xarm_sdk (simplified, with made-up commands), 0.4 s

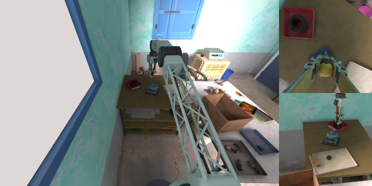R 1122 75 218, 0 0 -100, 45 -90 0, 29. Base. Camera 64 211 837, 75 1 -66, 1 -100 0
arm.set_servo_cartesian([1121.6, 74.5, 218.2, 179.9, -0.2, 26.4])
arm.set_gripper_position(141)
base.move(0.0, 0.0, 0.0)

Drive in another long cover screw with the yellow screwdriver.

arm.set_servo_cartesian([1121.6, 74.5, 220.7, 179.9, -0.2, 17.5])
arm.set_gripper_position(0)
base.move(0.0, -0.1, 0.0)
